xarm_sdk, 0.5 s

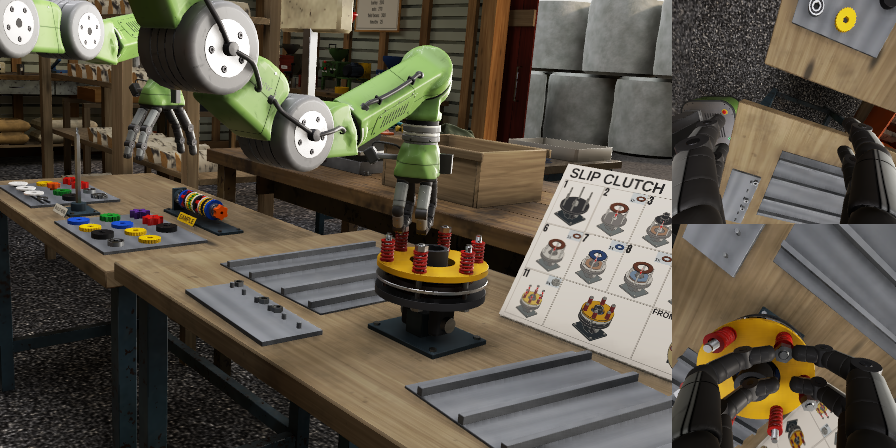R 586 -283 976, 0 0 -100, 95 30 0, 15, tips 19 -15 131, 18 15 131, -18 13 130, -18 -13 130. L 645 348 1035, 0 0 -100, 100 -3 0, 126, tips 19 74 147, 18 -74 147, -18 -74 146, -18 74 147. Base. Camera -482 -799 1250, 83 52 -22, 54 -84 6
right.set_servo_cartesian([585.6, -282.8, 976.0, -179.8, 0.0, 107.4])
right.set_gripper_position(99)
right.move_thumb(18.6, -15.4, 130.9)
right.move_index(18.4, 15.2, 131.2)
right.move_middle(-18.4, 13.0, 129.8)
right.move_ring(-18.4, -12.8, 129.8)
left.set_servo_cartesian([645.2, 348.0, 1035.0, -179.9, 0.1, 88.3])
left.set_gripper_position(850)
left.move_thumb(18.5, 73.6, 146.8)
left.move_index(18.4, -74.1, 146.8)
left.move_middle(-18.4, -74.4, 146.4)
left.move_ring(-18.4, 74.1, 146.7)
base.move(0.0, 0.0, 0.0)

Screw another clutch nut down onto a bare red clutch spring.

right.set_servo_cartesian([570.5, -280.4, 976.1, -179.8, 0.1, 55.3])
right.set_gripper_position(0)
right.move_thumb(18.6, -14.3, 130.5)
right.move_index(18.4, 11.3, 130.2)
right.move_middle(-18.4, 11.0, 129.8)
right.move_ring(-18.4, -12.3, 129.9)
left.set_servo_cartesian([645.2, 347.9, 1034.9, -179.9, 0.1, 88.3])
left.move_thumb(18.3, 72.8, 147.6)
left.move_index(18.4, -73.4, 147.0)
left.move_middle(-18.4, -74.5, 146.3)
left.move_ring(-18.4, 74.6, 146.2)
base.move(-0.2, -0.1, 0.0)
